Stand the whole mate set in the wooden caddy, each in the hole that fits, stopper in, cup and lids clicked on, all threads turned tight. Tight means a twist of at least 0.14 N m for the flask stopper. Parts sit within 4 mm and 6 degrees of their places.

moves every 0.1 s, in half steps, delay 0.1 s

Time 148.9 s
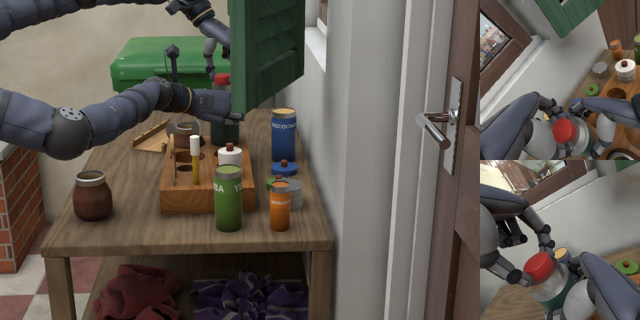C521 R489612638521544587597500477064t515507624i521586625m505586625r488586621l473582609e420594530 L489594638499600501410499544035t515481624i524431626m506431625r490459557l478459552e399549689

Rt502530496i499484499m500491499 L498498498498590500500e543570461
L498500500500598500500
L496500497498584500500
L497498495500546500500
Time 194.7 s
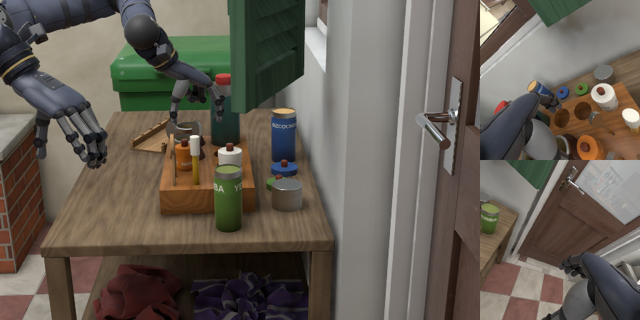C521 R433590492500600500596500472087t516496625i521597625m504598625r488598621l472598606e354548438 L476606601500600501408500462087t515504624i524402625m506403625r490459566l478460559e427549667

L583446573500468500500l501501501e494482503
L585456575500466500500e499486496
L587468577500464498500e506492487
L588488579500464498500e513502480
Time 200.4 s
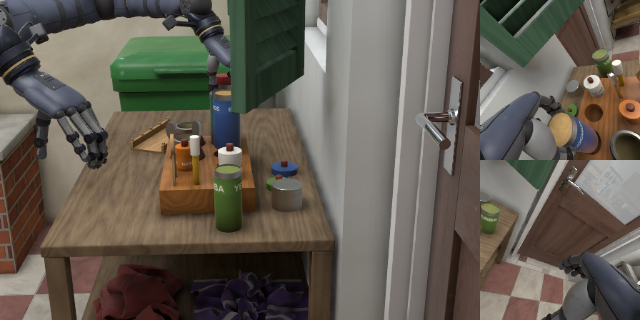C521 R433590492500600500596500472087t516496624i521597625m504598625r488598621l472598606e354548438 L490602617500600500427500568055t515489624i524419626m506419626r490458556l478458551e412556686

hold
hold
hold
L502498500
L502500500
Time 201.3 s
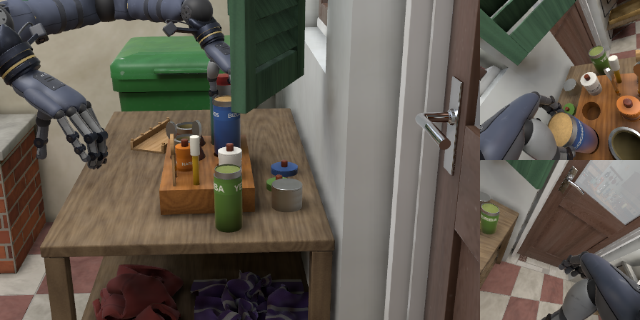C521 R433590492500600500596500472087t516496624i521597625m504598625r488598621l472598606e354548438 L490605618500600500428500569055t515489624i524419626m506419626r490458556l478458551e413557686

L500510500
L500510500
L500508500
L498508500
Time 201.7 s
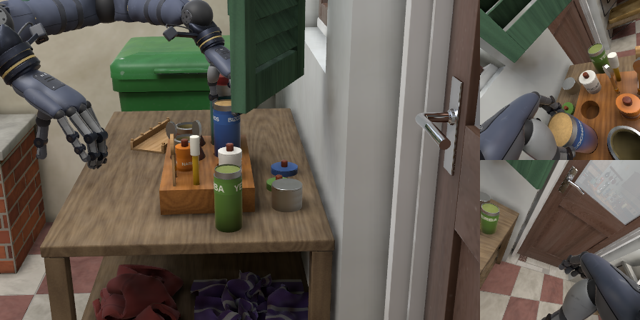C521 R433590492500600500596500472087t516496624i521597625m504598625r488598621l472598606e354548438 L491607618500600500428500569055t515489624i524419626m506419626r490458556l478458551e413557686

L498508500
L500508500
L500510500
L500510500
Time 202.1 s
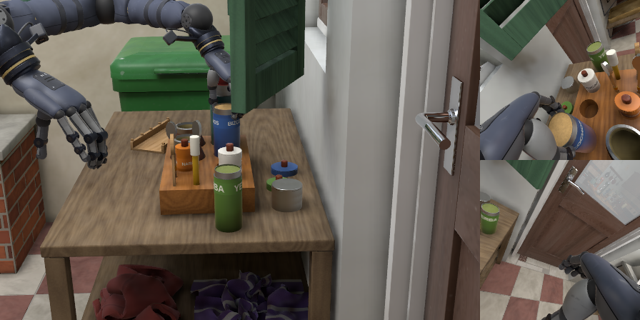C521 R433590492500600500596500472087t516496624i521597625m504598625r488598621l472598606e354548438 L490609618500600500428500569055t515489624i524419626m506419626r490458556l478458551e413558686

L500508500
L500508500
L498510498
L498510500
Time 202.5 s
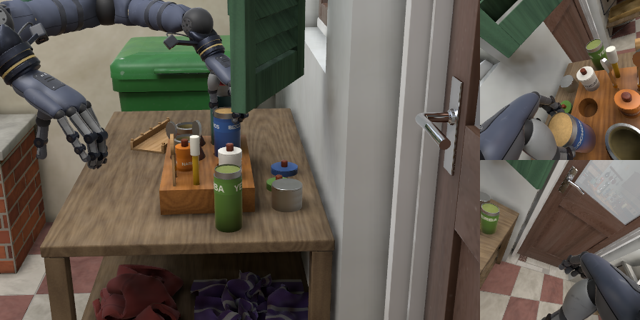C521 R433590492500600500596500472087t516496625i521597625m504598625r488598621l472598606e354548438 L491612618500600500428500569055t515489624i524419626m506419626r490458556l478458551e413559686

L500508500
L500508500
L500508498
L500508500
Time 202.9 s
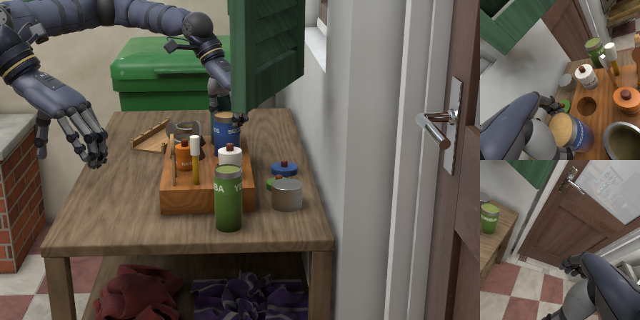C521 R433590492500600500596500472087t516496625i521597625m504598625r488598621l472598606e354548438 L490614618500600500428500569055t515489624i524419626m506419626r490458556l478458551e413559686

L500510500
L498510500
L498506500
hold
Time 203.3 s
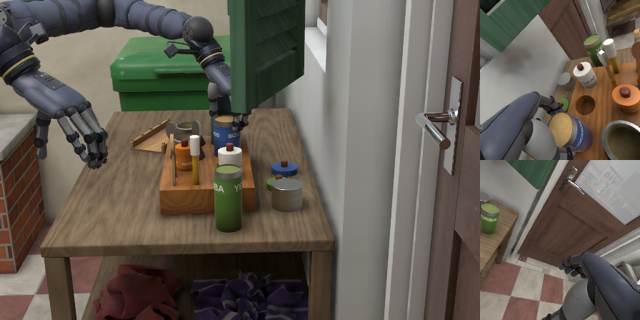C521 R433590492500600500596500472087t516496625i521597625m504598625r488598621l472598606e354548438 L490617618500600500428500569055t515489624i524419626m506419626r490458556l478458551e413560685

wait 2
Lt501488499i499506499m500506499
L500498500t499500500i500500501m500501500
Lt500502500i500498500m500499500
Lt500502500i500497500m500497500
Lt500503500i500496500m500496500
Lt500507500i500493500m500492500r500501502l500501501
Lt500509500i500491500m500491500r500503503l501502505
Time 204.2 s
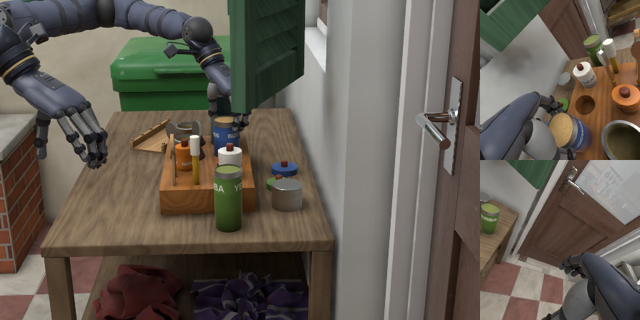C521 R433590492500600500596500472087t516496625i521597625m504598625r488598621l472598606e354548438 L490617618500600500428500569062t516492625i524416626m506415626r490458556l478458551e413560686

Lt500506500r500502506l500501503
L500496500l501502505
L500470500r500500503l500501504
L500442500r500500502e498478500
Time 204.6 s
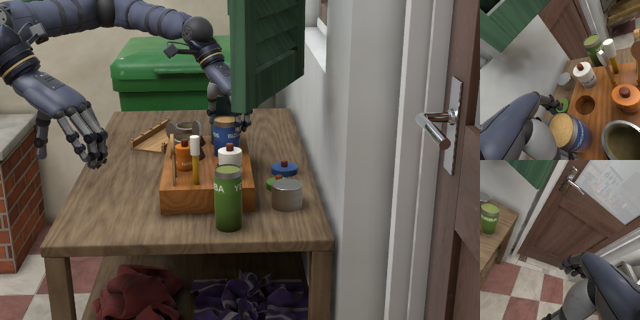C521 R433590492500600500596500472087t516496625i521597625m504598625r488598621l472598606e354548438 L490616618500600500428500569078t515500625i524407626m506407626r490460561l478460555e413560686

L500418500r500500502l500500502
L498404500i499500500r500500502
L500398500r500500502l501500501
L500396500r500500502
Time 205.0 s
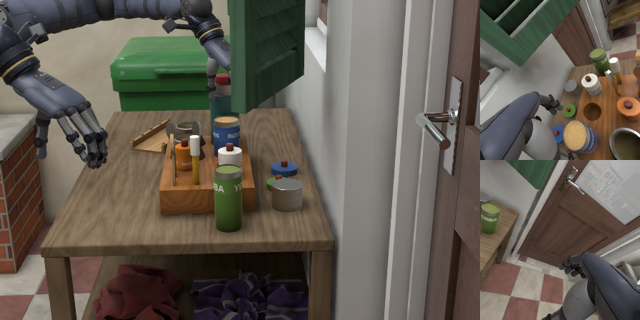C521 R433590492500600500596500472087t516496625i521597625m504598625r488598621l472598606e354548438 L490600618500600500428500569078t515500625i524407626m506407626r490460564l478461559e412555686

L500396500e508464487
L500400500e508462485
L500410498
L500428500
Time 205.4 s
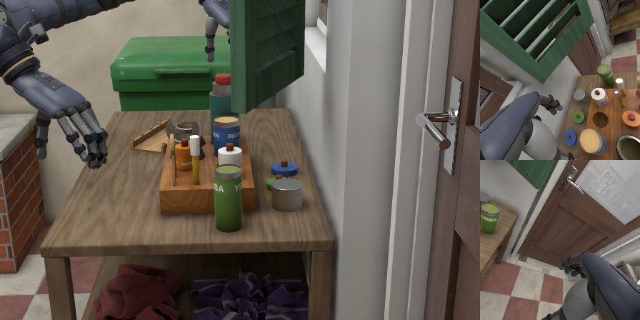C521 R433590492500600500596500472087t516496625i521597625m504598625r488598621l472598606e354548438 L490577618500600500428500569078t515500625i523407626m506407626r490460566l479461559e414548683

L500458500
hold
hold
hold
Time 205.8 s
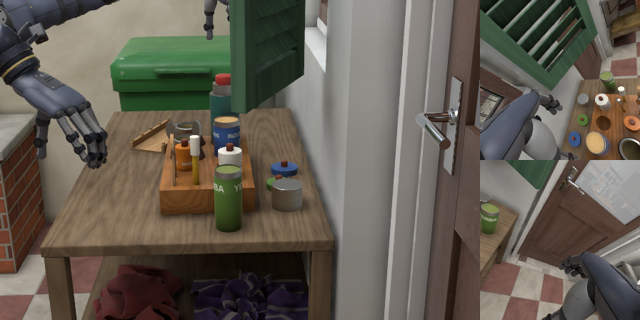C521 R433590492500600500596500472087t516496625i521597625m504598625r488598621l472598606e354549438 L490567618500600500428500569078t515500625i523407626m506407626r490460566l479461559e415545681

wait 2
R500508500e500508500 L500508500e500506500
R500524500e500522500 L500524500e500522500
R500540500e500538500 L500540500e500536500
R500548500e500546500 L500550500e498546502
